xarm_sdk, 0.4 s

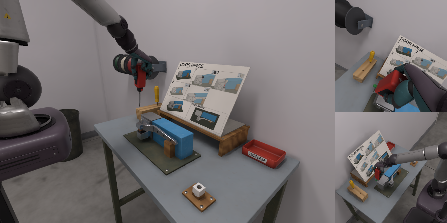R 502 163 294, 0 20 -98, 100 -1 0, 36, tips 15 21 124, 24 72 126, 6 72 125, -10 43 56, -22 41 51. Base. Camera 116 -547 416, 57 74 -35, 79 -61 -1
arm.set_servo_cartesian([501.9, 163.3, 293.8, -179.8, -11.6, 89.4])
arm.set_gripper_position(319)
arm.move_thumb(14.9, 20.9, 124.3)
arm.move_index(23.8, 71.9, 125.7)
arm.move_middle(6.3, 72.0, 125.3)
arm.move_ring(-10.0, 43.0, 55.8)
arm.move_little(-21.8, 41.3, 50.8)
base.move(0.0, 0.0, 0.0)

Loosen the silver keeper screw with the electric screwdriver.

arm.set_servo_cartesian([451.4, 84.9, 307.1, -179.9, -2.5, 89.4])
arm.set_gripper_position(190)
arm.move_thumb(17.4, 50.9, 115.2)
arm.move_index(22.2, 56.9, 122.2)
arm.move_middle(6.0, 56.3, 120.2)
arm.move_ring(-10.1, 43.2, 55.6)
arm.move_little(-21.4, 41.3, 50.8)
base.move(-0.3, 0.2, 0.0)
